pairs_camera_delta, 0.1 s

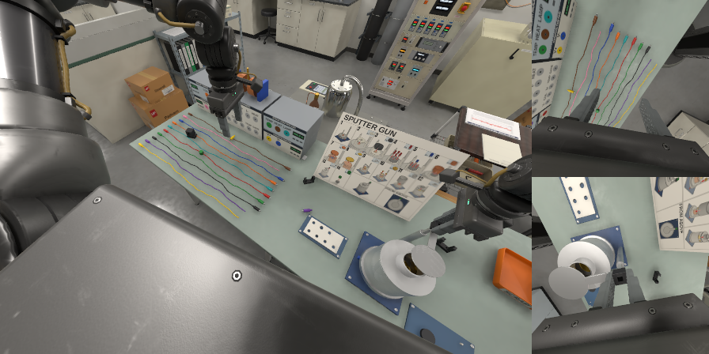R 445 124 452, 0 56 83, 59 -67 45, 21. L -104 -164 555, 1 56 83, -37 77 -52, 70. Base. Camera 1546, 0 -57 -82

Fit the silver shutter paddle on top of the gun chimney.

R: position x=+0 y=+2 z=+3 rotation rx=-0.1 ry=+0.0 rz=+0.0 grip=-11 | L: position x=+0 y=+0 z=+0
